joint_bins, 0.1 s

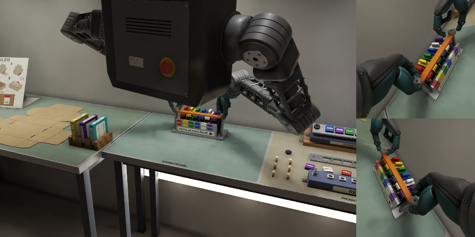R joints 39 12 -63 88 31 -56 14, 512 105 123, 4 5 -100, 66 75 7, 35, tips 15 22 124, 23 72 126, 7 72 126, -10 40 66. L joints 77 80 -115 120 22 -31 67, 452 323 123, 7 -2 -100, -97 24 -7, 16, tips 17 -29 124, 24 -61 125, 5 -60 125, -10 -43 56. Torso joints 441. Base. Camera -686 -541 650, 74 55 -38, 60 -80 0

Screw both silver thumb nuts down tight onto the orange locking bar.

128 128 128 128 128 128 128 93 128 128 128 128 128 128 128 128 128 128 128 128 128 128 128 128 129 128 127 28 130 141 132 130 121 130 128 122 130 128 128 128 128 128 128 128
